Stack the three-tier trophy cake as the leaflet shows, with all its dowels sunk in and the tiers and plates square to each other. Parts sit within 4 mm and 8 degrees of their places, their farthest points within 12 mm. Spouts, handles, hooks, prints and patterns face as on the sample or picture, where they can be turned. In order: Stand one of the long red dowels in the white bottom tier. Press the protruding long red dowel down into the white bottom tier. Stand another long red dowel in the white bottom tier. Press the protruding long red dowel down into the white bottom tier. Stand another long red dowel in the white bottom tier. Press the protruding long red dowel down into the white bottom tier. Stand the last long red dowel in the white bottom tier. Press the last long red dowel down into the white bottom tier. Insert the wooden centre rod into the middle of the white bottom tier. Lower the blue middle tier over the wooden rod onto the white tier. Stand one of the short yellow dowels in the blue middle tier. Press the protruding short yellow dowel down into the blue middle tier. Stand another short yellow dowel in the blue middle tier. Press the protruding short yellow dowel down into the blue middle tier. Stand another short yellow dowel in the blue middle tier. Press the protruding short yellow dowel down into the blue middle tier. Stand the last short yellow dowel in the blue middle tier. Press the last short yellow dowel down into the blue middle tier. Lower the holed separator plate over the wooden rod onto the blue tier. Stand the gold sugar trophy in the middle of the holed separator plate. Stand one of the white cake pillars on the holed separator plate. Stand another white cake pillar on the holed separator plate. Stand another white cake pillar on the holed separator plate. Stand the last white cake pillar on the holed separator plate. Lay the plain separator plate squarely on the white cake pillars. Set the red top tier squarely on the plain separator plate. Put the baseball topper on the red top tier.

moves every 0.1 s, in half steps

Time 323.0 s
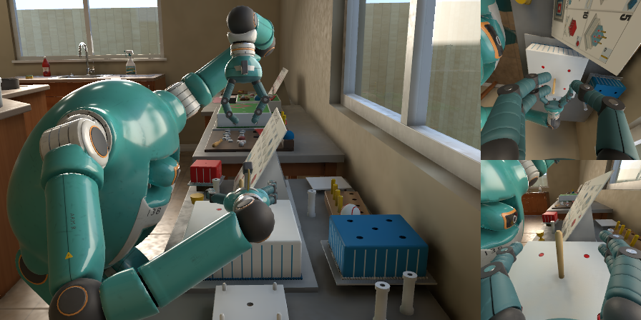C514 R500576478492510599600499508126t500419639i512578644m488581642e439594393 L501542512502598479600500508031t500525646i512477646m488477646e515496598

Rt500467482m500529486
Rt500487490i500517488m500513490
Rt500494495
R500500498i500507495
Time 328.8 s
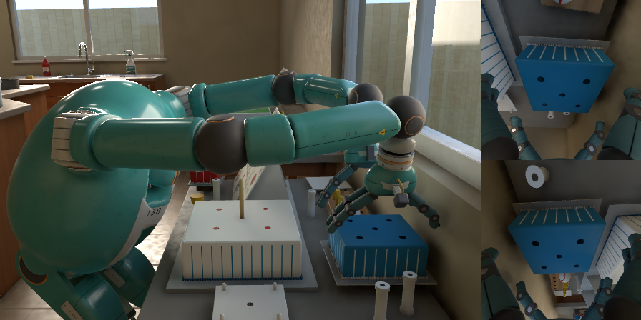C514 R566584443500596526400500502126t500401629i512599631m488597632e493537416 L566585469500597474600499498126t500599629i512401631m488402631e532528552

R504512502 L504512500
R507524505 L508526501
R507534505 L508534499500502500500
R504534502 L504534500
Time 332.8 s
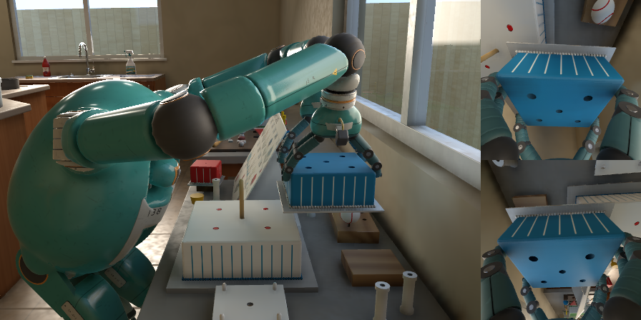C514 R541558451501597526400501502126t500413637i512588637m488587638e479525400 L541559476501597474600499497126t500587638i512411637m488413638e529510566

R445446522e478476485 L442448515e486468514
R445446520e479476487 L442446515e486470514
R443450519e477478487 L440450515e486472512
R439460523e476480485 L436460516e486474512
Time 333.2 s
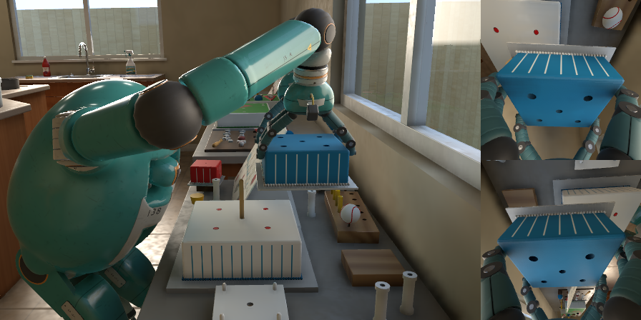C514 R529548455501597526400501502126t500413637i512588637m488587638e474521397 L529549480500597474600499498126t500587638i512411637m488413638e526504570

R433472524e474484483 L432470516e486474514
R431484524e472490481 L427482517e488480515
R431494524e472494481 L427494517e488484513
R433504524e472496481 L430504516e491486509
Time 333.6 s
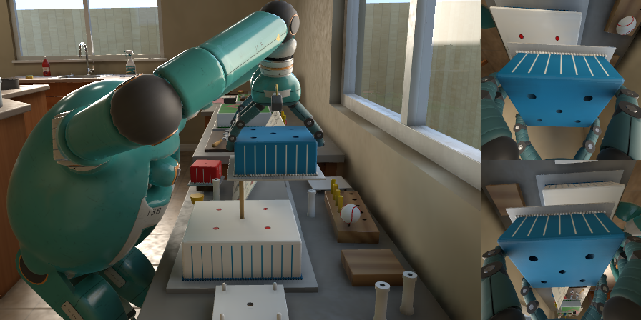C514 R514546459501597526400501501126t500413637i512588637m488587638e467519393 L514547485500597474600499498126t500587638i512411637m488413638e524500574

R435508524t500525510i500480509e474498483 L432508516e493488507
R443510521e478498485 L440510513e494490503
R453510519e483500490 L450510510e494492499
R468506514e489500493 L465504506e496494498
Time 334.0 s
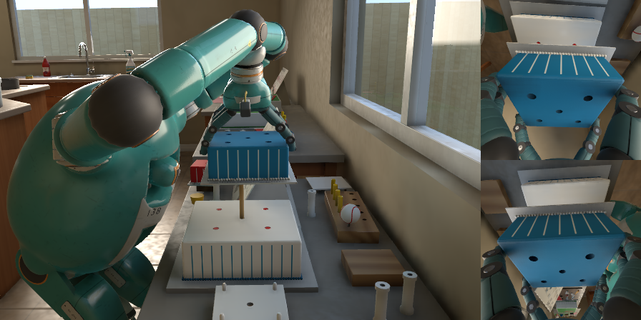C514 R502549463501597526400501501126t500413637i512588637m488587638e462519389 L501550489500597474600499498126t500587638i512411637m488413638e522498576

R481502510e494498497 L478500501e498496496
R491496507e498498500 L488498499e499498494
Re502498502 Le499498494
hold
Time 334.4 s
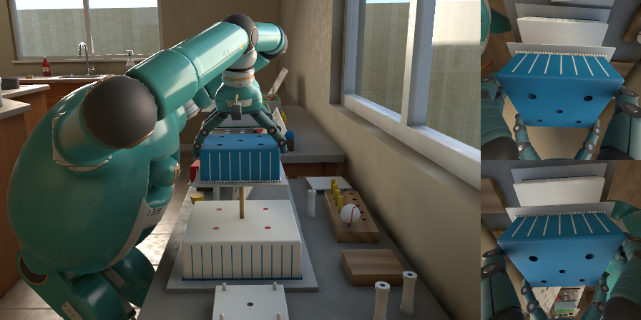C514 R499550463501597526400500501126t500413637i512588637m488587638e461519388 L498551489500597474600499498126t500587638i512411637m488413638e522497576

hold
R503502506 L500500498
R503508508502502500500 L502506498500502500500
R501510506t500524510m500476510 L500508498
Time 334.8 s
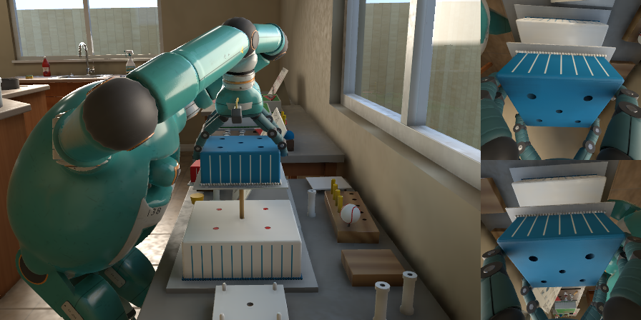C514 R499552464501596526400500502126t500412637i512588637m488587638e461519388 L499553490500597474600499497126t500587638i512411637m488413638e522498577

R502508504 L500508496
R502508504 L500508496
R502508504 L500508496
R502510504 L498510496
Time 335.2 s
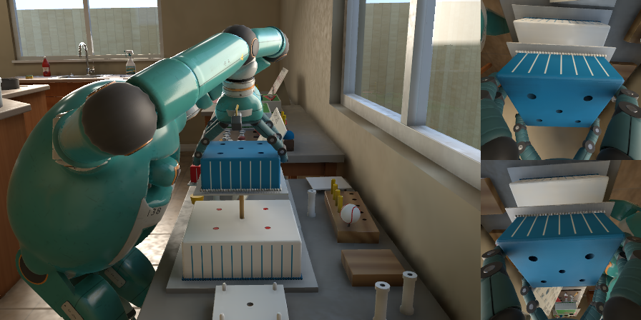C514 R499555464501596527400500502126t500412637i512588637m488587638e461521388 L499556490500597474600499497126t500587638i512411637m488413638e523499576

R502516504 L498516496
R502528504 L501526494
R502536502e497514494 L501536494
R502540502e498514496 L501540494500500500500
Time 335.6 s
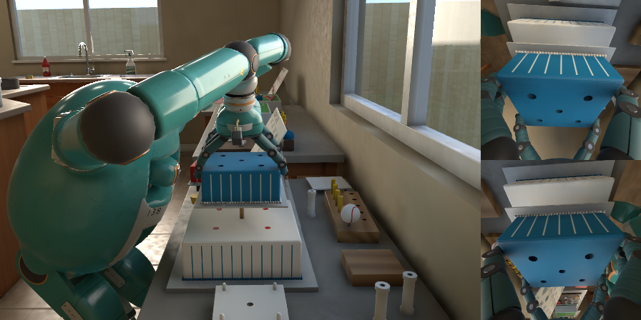C514 R499563464501596527400500502126t500412637i512587637m488586638e460523387 L499563490500597474600499497126t500587638i512411637m488413638e525502576

R502542504e500516496 L501542494
R502542504e500516496 L501542494t500474510m500520509
R500540504e500518496 L501540494
R500532504e502516498 L501530494
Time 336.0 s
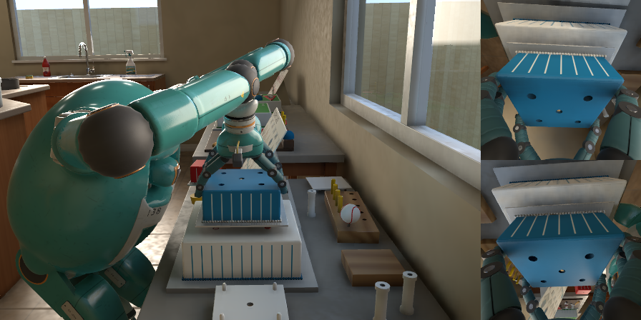C514 R499573464501596527400500502126t500412637i512587637m488586639e459527385 L499573490500597475600499497126t500587638i512411637m488412638e527506574

R500522504e500508498 L501522494
R502514504e500504498 L500516496
R502510504e502502500 L500510496
hold
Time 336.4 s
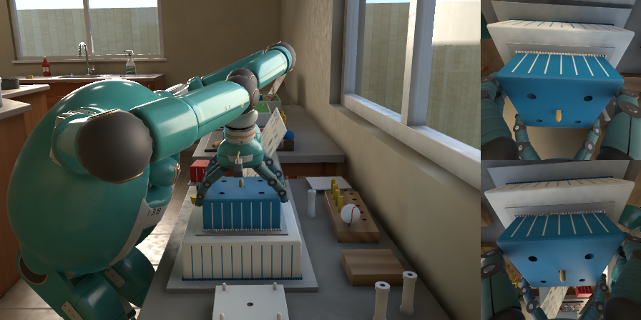C514 R499576463501596527400500502126t500412637i512587637m488586639e459529385 L499577489500597474600499497126t500587638i512411637m488412638e528508573

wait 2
R500504504t500512506i500491505m500489505 L500502496t500487506i500510505m500510505
R500502502t500500501i500500501m500500501 L500500498t500501500i500500501m500500501
R500500500t500499499i500501499m500501499 Lt500501499i500499499m500499499
R500498500t500498498i500502498m500502498 L500496498t500502498i500497498m500497498
